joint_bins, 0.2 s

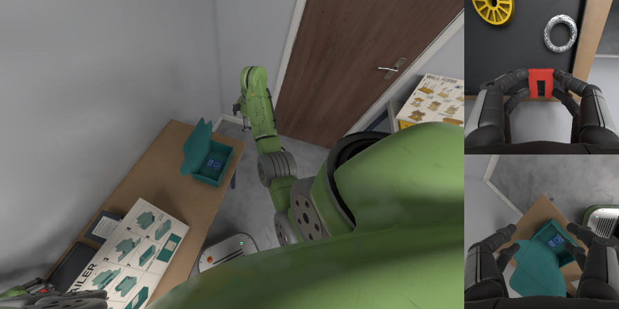R joints 13 -2 74 43 136 130 -59, 581 -298 286, 21 0 -98, -98 0 -21, 80, tips 19 -48 147, 18 48 146, -18 48 146, -18 -48 146. L joints 69 30 21 28 152 94 37, 272 693 49, 0 0 -100, -70 71 0, 37, tips 18 25 147, 18 -28 146, -18 -27 146, -18 26 146. Torso joints 835. Base. Camera 96 -25 867, 48 -22 -85, -41 -91 0

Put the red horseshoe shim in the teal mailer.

128 128 128 128 128 128 128 162 128 128 128 128 128 128 128 128 128 128 128 128 128 119 143 134 121 144 121 44 128 128 128 128 128 128 128 128 128 128 128 128 128 128 128 128
